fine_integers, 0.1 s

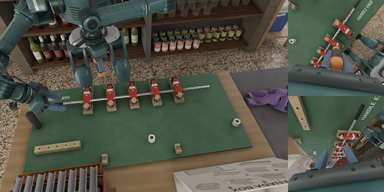R 510 -201 992, -12 60 -79, -98 -21 0, 50. L 418 -18 1058, 0 0 -100, -97 -23 0, 29. Base. Camera 1068 -27 1655, -59 18 -79, 29 96 0
50998,-20086,99207,-20540,16612,6917,5000,41768,-1828,105786,24626,-19503,101,2888,0,0,0

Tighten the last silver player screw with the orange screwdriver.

50990,-20084,99219,-20538,16610,6920,5000,41553,-3719,105786,28570,-13097,99,0,2,-1,1
